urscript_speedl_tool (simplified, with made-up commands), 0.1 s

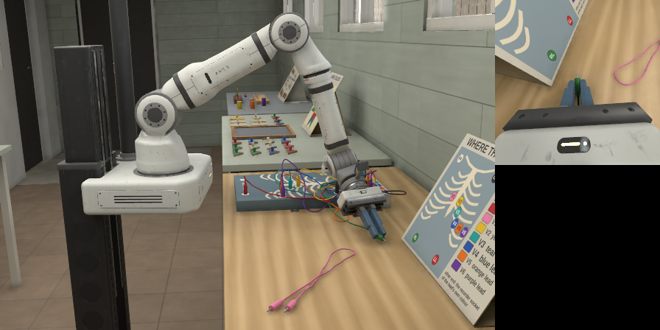R 306 487 1286, 28 62 -73, -94 1 -35, 11. Base. Camera 1312, -1 23 97, 100 3 0

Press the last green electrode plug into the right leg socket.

speedl(in_tool([0.178, 0.001, -0.163, -0.01, 0.02, -0.01]), a=5)
rq_move(255)
set_base([0.000, 0.000, 0.00])
